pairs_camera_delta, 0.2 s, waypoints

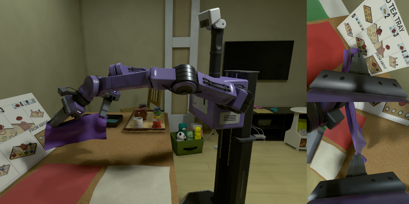R -229 54 778, -29 94 -18, -58 -2 81, 2. L -380 79 662, -75 67 0, -54 -61 59, 2. Base. Camera 410, -1 -98 -22

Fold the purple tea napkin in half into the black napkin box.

R: position x=-15 y=+1 z=-10 rotation rx=-1.9 ry=+3.3 rz=+2.3 grip=-2 | L: position x=-22 y=+0 z=-2 rotation rx=-0.2 ry=+1.0 rz=+4.3 grip=-1 | base forward=+0 left=+0 turn_left=+0.0
